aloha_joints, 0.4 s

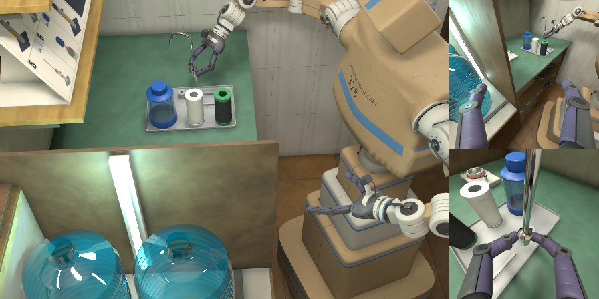R joints -9 66 24 92 -57 5 148, 447 -515 104, 73 31 -61, 37 -93 -3, 16, tips 0 -16 145, 0 17 146. L joints 3 69 30 133 -63 28 171, 336 249 275, 37 -83 -41, -91 -41 1, 126, tips 0 75 146, 0 -74 147. Torso joints 461. Base. Camera 879 1013 1463, -22 -63 -75, -93 36 -3
[0.050, 1.200, 0.522, 2.317, -1.094, 0.495, 2.982, 1.00, 0.000, 0.075, 0.146, 0.000, -0.074, 0.147, -0.159, 1.150, 0.422, 1.601, -0.998, 0.083, 2.580, 0.13, 0.000, -0.016, 0.145, 0.000, 0.017, 0.146, 0.461, 0.000, 0.000, 0.000]

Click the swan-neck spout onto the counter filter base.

[0.051, 1.201, 0.521, 2.317, -1.093, 0.493, 2.982, 1.00, 0.000, 0.075, 0.146, 0.000, -0.074, 0.147, -0.249, 1.105, 0.540, 1.669, -1.020, 0.034, 2.609, 0.01, 0.000, 0.015, 0.127, 0.000, -0.028, 0.116, 0.461, 0.000, 0.000, 0.000]
